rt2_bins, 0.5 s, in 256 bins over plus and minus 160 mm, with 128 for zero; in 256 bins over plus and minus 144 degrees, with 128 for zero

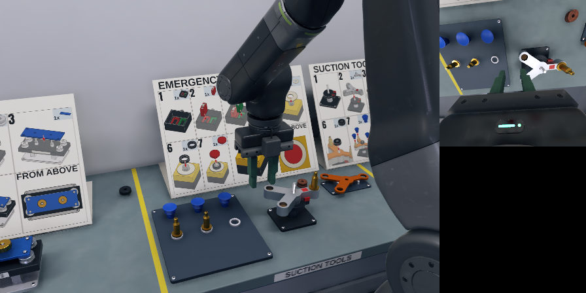R 459 -119 116, 0 0 -100, -40 -92 1, 33. Base. Camera 8 401 548, 67 -59 -46, -67 -75 -1

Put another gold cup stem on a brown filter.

0 164 201 106 128 128 128 180 128 128 128
